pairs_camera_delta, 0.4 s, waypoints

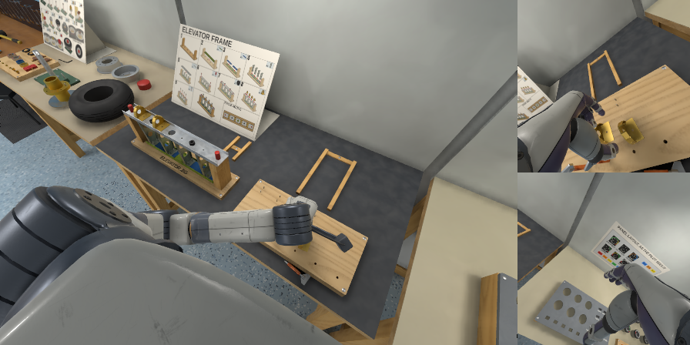R 580 130 79, 0 62 79, 56 -65 51, 96, tips 15 -12 123, 21 106 124, 4 106 125, -13 107 122, -28 104 102. L 120 150 635, -1 63 78, -44 70 -57, 36, tips 15 -11 124, 15 -82 126, 7 -43 74, -10 -40 66, -21 -39 60. Base. Camera 699, 0 -62 -79

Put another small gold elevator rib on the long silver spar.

R: position x=+0 y=+0 z=+0 | L: position x=+12 y=+16 z=+0 rotation rx=-0.1 ry=+0.1 rz=-0.1 grip=+1 thumb thumb_x=+0 thumb_y=+0 thumb_z=+0 index index_x=+0 index_y=+0 index_z=+0 middle middle_x=+0 middle_y=+0 middle_z=+0 ring ring_x=+0 ring_y=+0 ring_z=-1 little little_x=+0 little_y=+0 little_z=+0 | base forward=+0 left=+0 turn_left=+0.0
